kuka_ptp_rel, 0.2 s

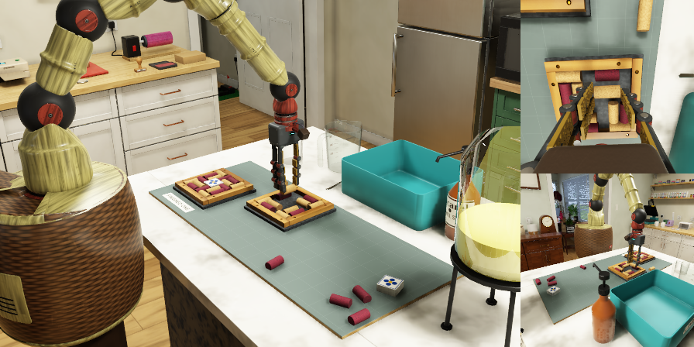R joints 33 30 33 80 0 37 -102, 546 -339 82, 0 0 -100, 93 -36 0, 44. Torso joints 385. Base. Camera -879 -1191 832, 76 51 -40, 54 -84 -5

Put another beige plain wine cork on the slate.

PTP_REL {A1 0.14, A2 0.34, A3 0.09, A4 -0.20, A5 0.05, A6 -0.23, A7 -0.18}
GRIP(40.3)
